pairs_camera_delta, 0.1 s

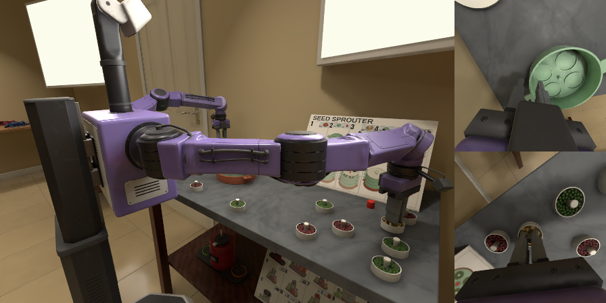R 453 177 600, 4 96 28, -90 16 -41, 11. L -33 -66 1310, 4 96 28, -93 14 -35, 26. Base. Camera 396, -4 -96 -28

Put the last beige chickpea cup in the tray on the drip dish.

R: position x=-22 y=-34 z=+10 grip=-11 | L: position x=+0 y=+0 z=+0 | base forward=+0 left=+0 turn_left=+0.0
